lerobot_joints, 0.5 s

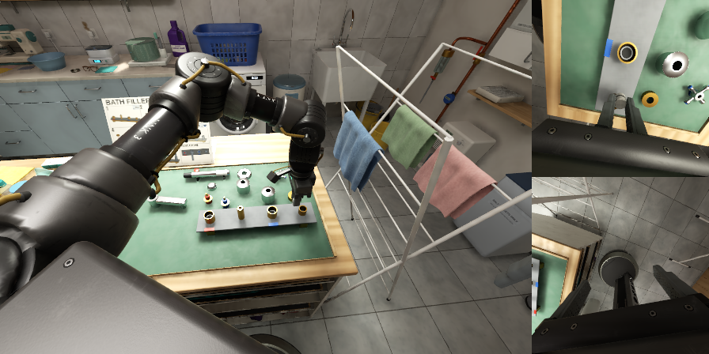R joints 159 37 -145 143 -50 28 -155, 341 -300 326, 0 0 -100, -42 -91 0, 110. L joints 98 13 -112 90 -70 8 108, 541 119 116, -1 0 -100, 85 52 0, 18. Torso joints 815. Base. Camera 124 33 652, 63 29 -72, 42 -91 0
{"right_j1.pos": 158.8, "right_j2.pos": 37.4, "right_j3.pos": -144.8, "right_j4.pos": 143.0, "right_j5.pos": -49.5, "right_j6.pos": 28.3, "right_j7.pos": -154.9, "right_grip.pos": 100, "left_j1.pos": 97.7, "left_j2.pos": 13.3, "left_j3.pos": -112.3, "left_j4.pos": 90.4, "left_j5.pos": -69.7, "left_j6.pos": 7.7, "left_j7.pos": 108.4, "left_grip.pos": 17, "t1.pos": 814.8, "forward.pos": 0.0, "left.pos": 0.0, "turn_left.pos": 0.0}

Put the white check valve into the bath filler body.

{"right_j1.pos": 158.8, "right_j2.pos": 37.5, "right_j3.pos": -144.9, "right_j4.pos": 143.0, "right_j5.pos": -49.6, "right_j6.pos": 28.3, "right_j7.pos": -155.0, "right_grip.pos": 100, "left_j1.pos": 96.2, "left_j2.pos": 9.0, "left_j3.pos": -111.9, "left_j4.pos": 85.7, "left_j5.pos": -69.6, "left_j6.pos": 7.8, "left_j7.pos": 108.4, "left_grip.pos": 1, "t1.pos": 814.8, "forward.pos": 0.0, "left.pos": 0.0, "turn_left.pos": 0.0}
